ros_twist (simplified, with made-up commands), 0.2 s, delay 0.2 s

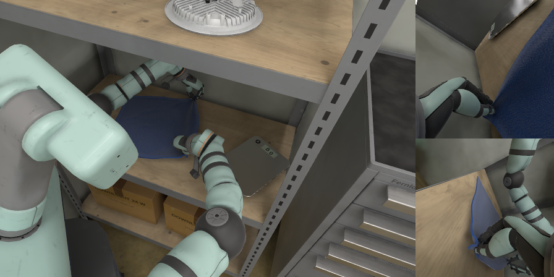R 538 279 41, 27 30 -91, -56 82 11, 0, tips 13 30 105, 18 43 106, 4 39 105. L 673 518 42, 8 16 -98, -87 49 1, 0, tips 13 -32 106, 18 -44 106, 4 -44 106. Camera 325 -264 752, 32 59 -74, 91 -42 6

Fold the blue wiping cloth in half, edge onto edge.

right_twist: {linear: {x: 0.018, y: -0.027, z: 0.007}, angular: {x: -0.01, y: -0.02, z: -0.02}}
right_gripper: {position: 0.000}
right_thumb: {thumb_x: 0.000, thumb_y: 0.000, thumb_z: 0.000}
right_index: {index_x: 0.000, index_y: 0.000, index_z: 0.000}
right_middle: {middle_x: 0.000, middle_y: 0.000, middle_z: 0.000}
left_twist: {linear: {x: 0.022, y: -0.034, z: 0.008}, angular: {x: 0.00, y: 0.00, z: 0.00}}
left_gripper: {position: 0.000}
left_thumb: {thumb_x: 0.000, thumb_y: 0.000, thumb_z: 0.000}
left_index: {index_x: 0.000, index_y: 0.000, index_z: 0.000}
left_middle: {middle_x: 0.000, middle_y: 0.000, middle_z: 0.000}
